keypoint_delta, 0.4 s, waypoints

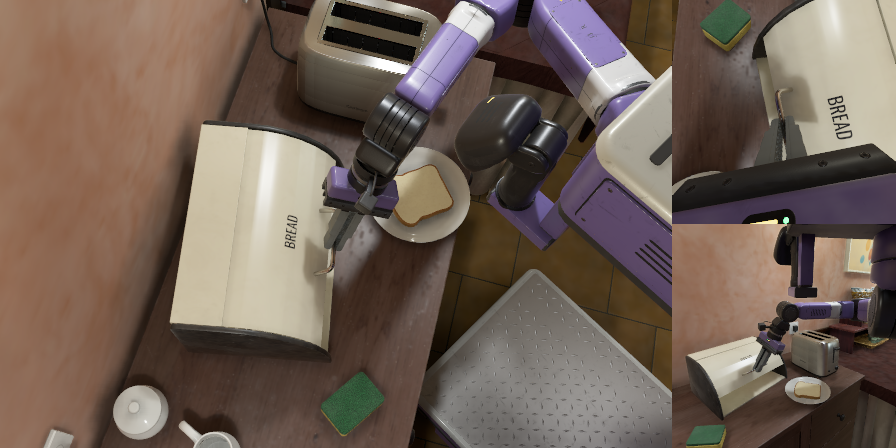R 27 1135 423, -32 88 -35, -95 -32 7, 8. Camera 1266, 2 93 37, 100 -3 0

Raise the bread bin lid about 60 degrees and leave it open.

R437454505527503497539514497
